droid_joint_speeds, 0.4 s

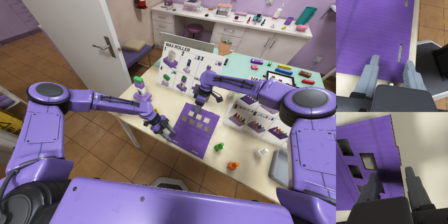R joints 103 21 56 72 -37 -83 -3, 570 -125 866, -11 5 -99, 91 -39 -12, 42. L joints 98 37 50 105 -21 -41 -80, 394 25 821, -27 -66 -70, -93 37 0, 40. Torso joints 732. Base. Head 7 55. Camera 120 8 1438, 57 7 -82, 12 -99 0

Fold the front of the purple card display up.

[0.17, 0.06, -0.01, 0.21, 0.18, -0.11, 0.12, 0.62, 0.00, 0.00, 0.00, 0.00, 0.00, 0.00, 0.00, 0.57, 0.000, 0.000, 0.000, 0.000, 0.00, 0.00]
